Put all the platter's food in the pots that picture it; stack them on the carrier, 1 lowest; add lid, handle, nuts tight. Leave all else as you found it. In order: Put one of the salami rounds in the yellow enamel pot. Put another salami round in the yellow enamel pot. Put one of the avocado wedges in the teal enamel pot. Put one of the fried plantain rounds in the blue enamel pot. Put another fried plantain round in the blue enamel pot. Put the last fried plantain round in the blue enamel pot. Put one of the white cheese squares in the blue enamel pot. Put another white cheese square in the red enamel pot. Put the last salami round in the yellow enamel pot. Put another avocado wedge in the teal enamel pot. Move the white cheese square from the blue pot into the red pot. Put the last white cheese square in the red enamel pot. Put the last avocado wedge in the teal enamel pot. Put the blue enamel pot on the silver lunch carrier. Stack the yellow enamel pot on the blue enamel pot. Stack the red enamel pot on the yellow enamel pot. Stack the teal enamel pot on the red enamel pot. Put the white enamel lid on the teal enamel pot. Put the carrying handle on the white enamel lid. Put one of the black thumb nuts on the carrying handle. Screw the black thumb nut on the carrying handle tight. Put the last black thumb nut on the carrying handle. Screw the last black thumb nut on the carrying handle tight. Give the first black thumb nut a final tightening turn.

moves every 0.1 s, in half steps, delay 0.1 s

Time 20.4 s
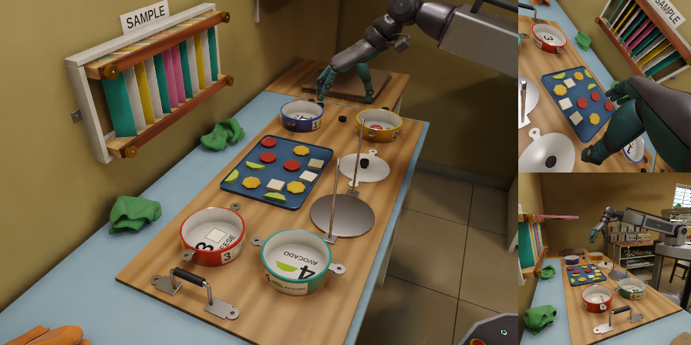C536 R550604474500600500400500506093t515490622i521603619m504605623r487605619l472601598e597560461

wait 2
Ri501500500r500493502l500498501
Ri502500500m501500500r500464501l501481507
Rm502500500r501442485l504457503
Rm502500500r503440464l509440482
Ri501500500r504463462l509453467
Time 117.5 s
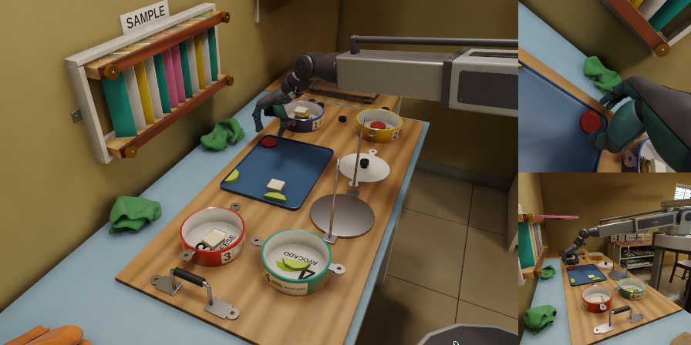C536 R505642503500600499412500548051t515514622i524581623m507581624r491531578l482533570e549588476

hold
R497514500
R497528500
R499528498
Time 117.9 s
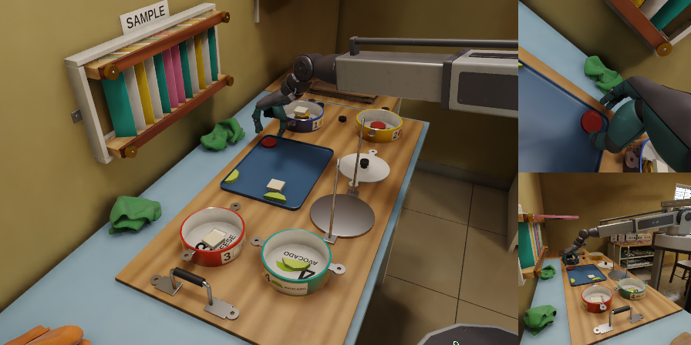C536 R505645503500600499412500548051t515514622i524581623m507581624r491531578l482533570e549590476

R499522498
R499516498
R499514498
R500508500
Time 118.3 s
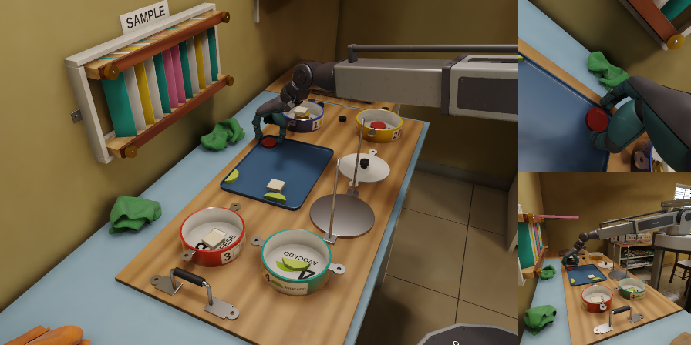C536 R505649502500600499412500548051t515514622i524581623m507581624r491531578l482533570e549594476

R500504500
R505502496
R510500494
R512500492
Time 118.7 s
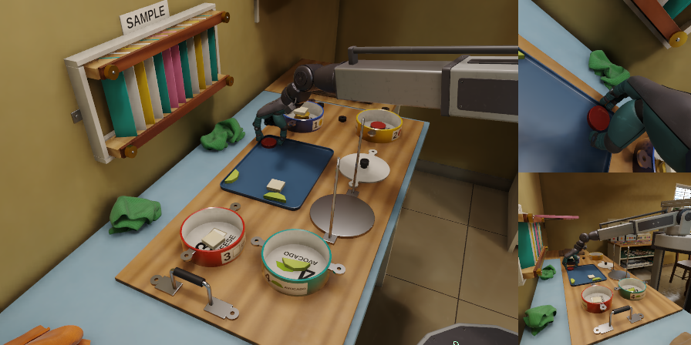C536 R506649502500600500412500548051t515514622i524581623m507581624r491531578l482533570e550594475

R512500492
R513500491
R513500491
R512500492
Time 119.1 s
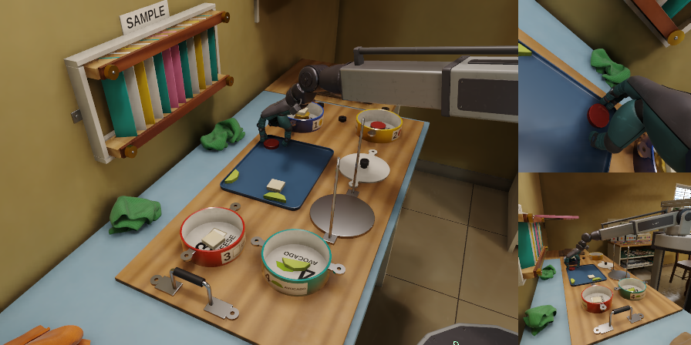C536 R509649500500600500412500548051t515514622i524581623m507581624r491531578l482533570e553594473

R512500492
hold
R502498499
R498486501
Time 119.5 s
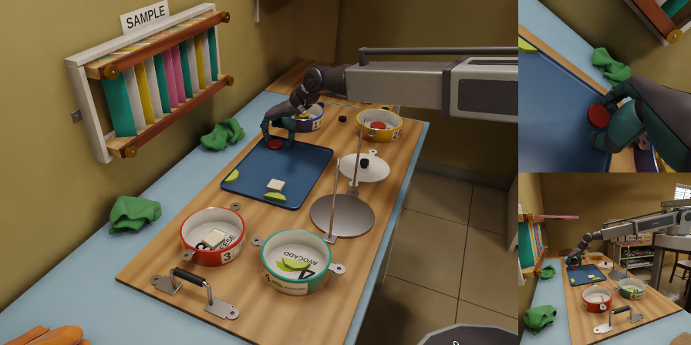C536 R511649499500600500412500548052t515514622i524581623m507581624r491531578l482533570e554594472

R497474500
R496468501
R494468502
R496480501
